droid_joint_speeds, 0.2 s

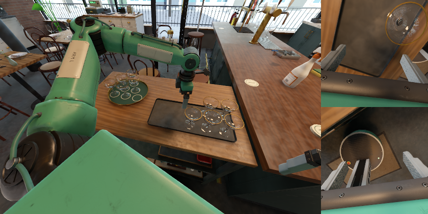R joints 113 60 -80 140 -61 100 -96, 350 -223 281, 0 -1 -100, 0 -100 1, 110. L joints 114 40 -112 110 104 -78 8, 560 176 171, 1 -1 -100, -85 -53 0, 110. Torso joints 621. Base. Camera 144 50 564, 56 36 -74, 53 -85 -1

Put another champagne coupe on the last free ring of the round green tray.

[0.00, 0.00, 0.00, 0.00, 0.00, 0.00, 0.00, 0.00, -0.12, -0.39, 0.10, 0.01, -0.04, 0.07, -0.10, 0.00, 0.002, 0.000, 0.000, 0.00]
